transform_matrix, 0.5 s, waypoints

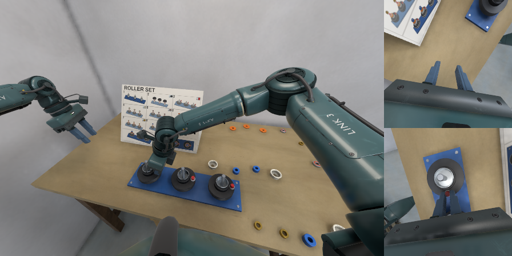R 417 67 70, 9 27 -96, 93 -36 -1, 11. L 563 336 146, -3 -27 -96, -100 9 0, 38. Base. Camera 114 -14 491, 78 -12 -61, -16 -99 0
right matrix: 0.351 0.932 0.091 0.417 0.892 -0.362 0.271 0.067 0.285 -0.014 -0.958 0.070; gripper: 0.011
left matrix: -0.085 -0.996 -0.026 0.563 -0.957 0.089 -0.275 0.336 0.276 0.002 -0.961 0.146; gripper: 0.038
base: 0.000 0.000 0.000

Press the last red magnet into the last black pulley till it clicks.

right matrix: 0.351 0.932 0.090 0.417 0.892 -0.363 0.269 0.067 0.283 -0.014 -0.959 0.070; gripper: 0.021
left matrix: -0.086 -0.996 -0.028 0.564 -0.957 0.090 -0.275 0.336 0.276 0.003 -0.961 0.146
